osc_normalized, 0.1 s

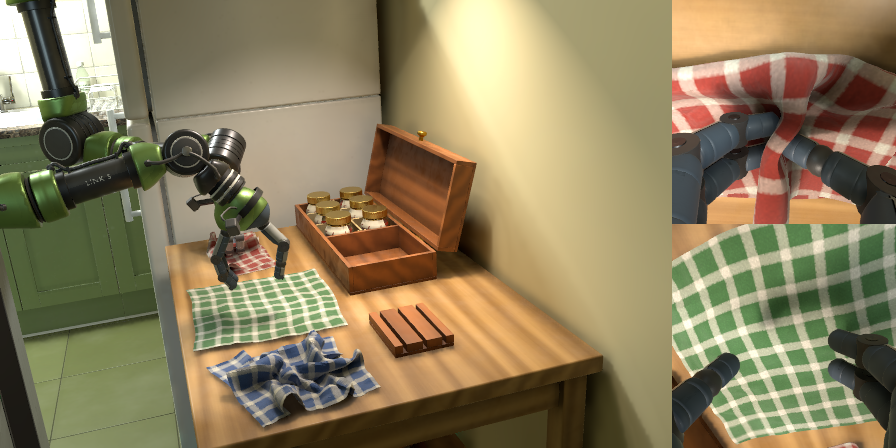R 434 -179 78, 8 -1 -100, -99 14 -8, 63, tips 0 -41 145, 12 39 147, -12 39 147. L 399 128 15, 0 -2 -100, -9 100 -2, 0, tips 0 6 136, 12 -11 141, -12 -11 141. Base. Camera 423 -1239 522, 14 93 -33, 98 -17 -7

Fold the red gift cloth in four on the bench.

[0.000, 0.000, 0.000, 0.000, 0.000, 0.000, 0.00, 0.000, 0.000, 0.000, 0.000, 0.000, 0.000, 0.000, 0.000, 0.000, 0.000, 0.000, 0.000, 0.000, 0.000, 0.000, 0.74, 0.000, 0.055, 0.024, 0.000, -0.040, 0.013, 0.000, -0.039, 0.013, 0.000, 0.000, 0.000]
